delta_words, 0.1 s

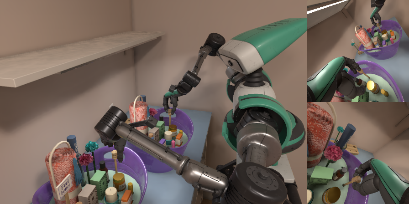R 75 468 1045, -3 100 5, -66 -6 75, 12, tips 15 33 125, 23 60 125, 6 61 126, -10 43 56, -22 42 51. L -117 415 618, -3 98 18, 20 18 -96, 43, tips 15 -18 124, 24 -76 125, 6 -76 125, -10 -40 66, -21 -39 60. Base. Camera 684, -1 37 93, 100 2 0

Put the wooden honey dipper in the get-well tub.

R right 0 tipaway 0 close 1t500499500i500501500m500501500r500500500l501499501 L right 0t500500500i500500500m500501500r500500500l500500500 B500500500
